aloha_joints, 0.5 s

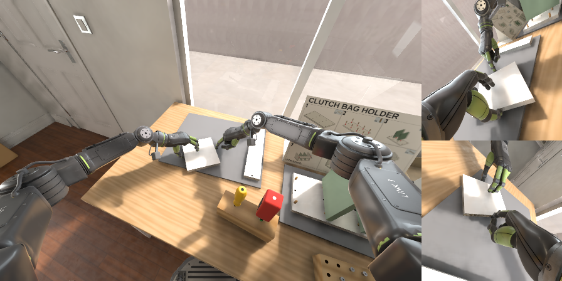R joints 73 27 -92 62 108 -46 -48, 580 -90 30, 0 0 -100, 34 94 0, 0, tips 33 78 94, 28 109 122, 5 41 64, -10 38 59, -22 38 55. L joints 58 39 -76 75 115 -36 -56, 553 99 40, 8 -31 -95, -42 85 -31, 57, tips 14 -10 124, 24 -82 125, 6 -82 125, -10 -40 67, -22 -39 60. Torso joints 439. Base. Head 0 47. Camera 105 1 607, 68 0 -74, 0 -100 0
[1.016, 0.682, -1.329, 1.313, 2.010, -0.632, -0.985, 0.59, 0.014, -0.010, 0.124, 0.024, -0.082, 0.125, 0.006, -0.082, 0.125, -0.010, -0.040, 0.067, -0.022, -0.039, 0.060, 1.267, 0.472, -1.599, 1.084, 1.889, -0.800, -0.839, 0.00, 0.033, 0.078, 0.094, 0.028, 0.109, 0.122, 0.005, 0.041, 0.064, -0.010, 0.038, 0.059, -0.022, 0.038, 0.055, 0.439, 0.000, 0.000, 0.000, 0.001, 0.823]

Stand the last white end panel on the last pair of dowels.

[1.024, 0.658, -1.335, 1.300, 1.995, -0.625, -0.966, 0.48, 0.016, -0.016, 0.124, 0.024, -0.083, 0.125, 0.006, -0.083, 0.125, -0.010, -0.040, 0.067, -0.021, -0.039, 0.060, 1.267, 0.467, -1.601, 1.086, 1.884, -0.797, -0.832, 0.00, 0.033, 0.078, 0.094, 0.030, 0.112, 0.121, 0.005, 0.040, 0.065, -0.010, 0.038, 0.059, -0.022, 0.038, 0.055, 0.439, 0.000, 0.000, 0.000, -0.001, 0.822]
